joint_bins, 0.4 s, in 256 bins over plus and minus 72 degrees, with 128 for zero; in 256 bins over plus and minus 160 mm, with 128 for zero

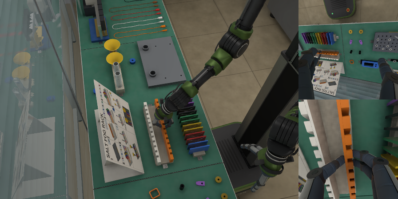R joints -23 10 63 -28 -40 -136, 541 -67 64, 0 0 -100, -100 10 0, 9, tips 0 -13 144, 12 14 146, -12 14 147. L joints 24 -8 139 -16 -107 -132, 367 340 371, 10 -26 -96, 24 94 -23, 126, tips 0 75 145, 12 -74 147, -12 -74 147. Torso joints 842. Base. Camera 807 560 1299, -17 -54 -83, -95 30 0

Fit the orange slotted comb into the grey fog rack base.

133 104 164 110 132 135 0 128 128 128 128 128 128 128 128 128 128 128 128 128 128 128 255 128 128 128 128 128 128 128 128 128 128 128 128 128
